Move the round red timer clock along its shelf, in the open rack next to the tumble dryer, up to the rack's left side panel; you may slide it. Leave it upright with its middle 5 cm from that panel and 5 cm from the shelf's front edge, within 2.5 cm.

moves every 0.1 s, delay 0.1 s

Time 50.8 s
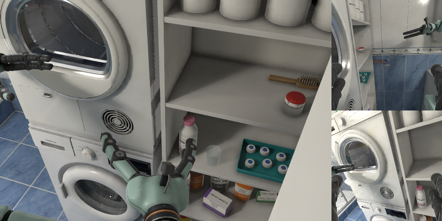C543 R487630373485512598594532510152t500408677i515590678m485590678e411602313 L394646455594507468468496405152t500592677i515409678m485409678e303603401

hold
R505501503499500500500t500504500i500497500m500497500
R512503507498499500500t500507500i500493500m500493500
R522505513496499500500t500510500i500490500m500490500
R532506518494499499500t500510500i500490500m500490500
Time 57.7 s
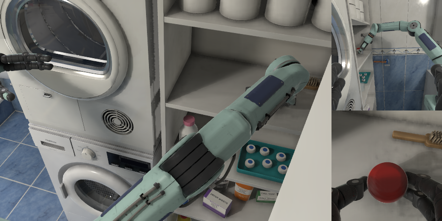C543 R577675464512578562598499482054t500461677i515537678m485538678e508626357 L394646455594507468468496405152t500592677i515409678m485409678e304603401

R450499510500485501500
R451499510500485501500
R451499510500484501500e496495496
R451500510499484501500e497497497
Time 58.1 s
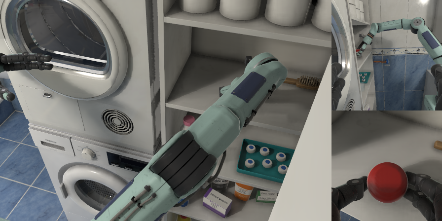C543 R555675468497577563600499505054t500461677i515537678m485538678e504621353 L394646455594507468468496405152t500592677i515409678m485409678e304603401

R452500510499485500500
R451499510500485500500
R451499510500485501500
R454500510500486501500
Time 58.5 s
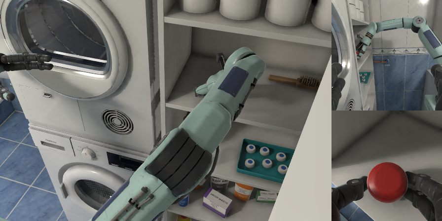C543 R533675473483578561596499527054t500461677i515537678m485538678e502618353 L394646455594507468468496405152t500592677i515409678m485409678e303603401

R461501509500488501500
R468502507500490501500
R477503504500494500500
R483504503500497500500
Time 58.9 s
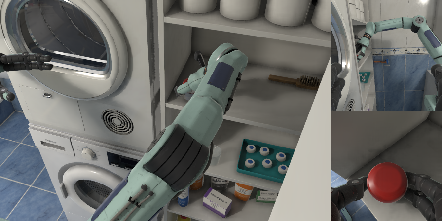C543 R517676476473578557590500543054t500461677i515537678m485538678e501618355 L394646455594507468468496405152t500592677i515409678m485409678e303603401

R489505502
R493505501
R498503500
hold
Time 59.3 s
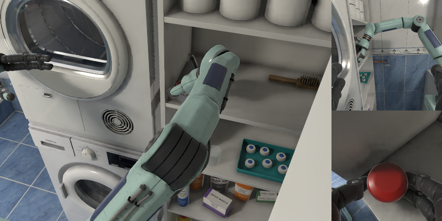C543 R512679477472578556590500544054t500461677i515537678m485538678e500617355 L394646455594507468468496405152t500592677i515409678m485409678e303603401

R500500500
hold
Rt500510498i500493499m500492499
Rt500503500i500497500m500497500
Rt500499500i500501500m500501500
hold
Rt500499500i500501500m500501500
Ri500501500m500501500
Rt500497500i500503500m500503500
Rt500493500i500507500m500507500
Ri500507500
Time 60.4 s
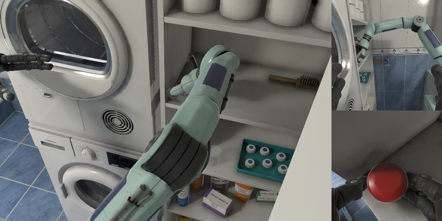C543 R512678477472578556590500544059t500458677i515539678m485540678e500617355 L394646455594507468468496405152t500592677i515409678m485409678e303603401

hold
Rt500499500
hold
hold
R502495496
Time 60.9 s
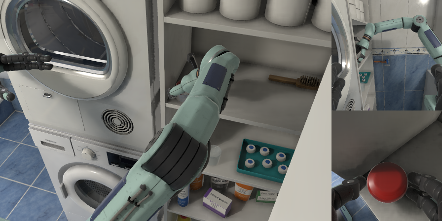C543 R512679477472578556590500544072t500452677i515546678m485546678e500617355 L394646455594507468468496405152t500592677i515409678m485409678e303603401

R504488492
R506481487
R507477482t500499500i500502500m500502500
R506477477500502500500t500495500i500506500m500505500
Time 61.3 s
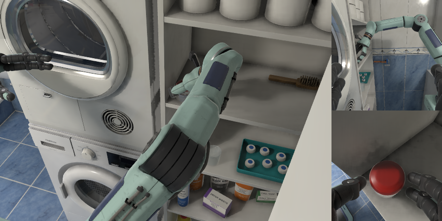C543 R514674474472578557590500544072t500452677i515546678m485546678e498616353 L394646455594507468468496405152t500592677i515409678m485409678e303603401

R505480471501504501500t500492500i500509500m500509500
R503483465502507501500t500491500i500509500m500509500
R502485461502509501500m500506500
R500488465502508501500
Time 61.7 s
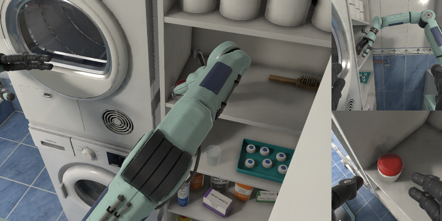C543 R516665461476576560592500538087t500445677i515554678m485554678e490609342 L394646455594507468468496405152t500592677i515409678m485409678e304603401

R500491472501506501500i500501500
R501495481501504501500
R501497489
R501499495500501500500
